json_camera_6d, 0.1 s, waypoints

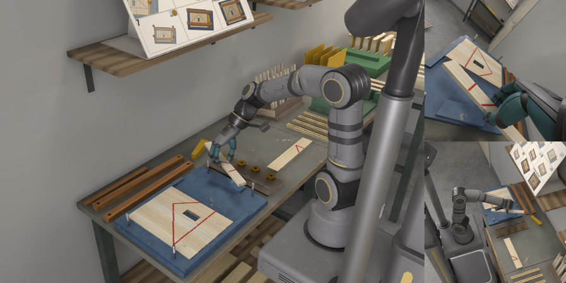R 35 57 1239, 0 84 54, -90 24 -37, 19, tips 13 24 104, 18 56 105, 4 55 105. Base. Camera 807, -1 -85 -53
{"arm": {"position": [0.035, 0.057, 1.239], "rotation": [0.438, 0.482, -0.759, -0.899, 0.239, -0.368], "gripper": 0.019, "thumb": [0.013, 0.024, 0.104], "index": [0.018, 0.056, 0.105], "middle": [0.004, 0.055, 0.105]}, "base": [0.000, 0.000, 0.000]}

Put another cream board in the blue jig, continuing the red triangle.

{"arm": {"position": [-0.008, 0.114, 1.185], "rotation": [0.713, 0.374, -0.593, -0.701, 0.382, -0.602], "gripper": 0.004, "thumb": [0.014, 0.038, 0.100], "index": [0.018, 0.048, 0.102], "middle": [0.004, 0.050, 0.103]}, "base": [0.000, 0.000, 0.000]}
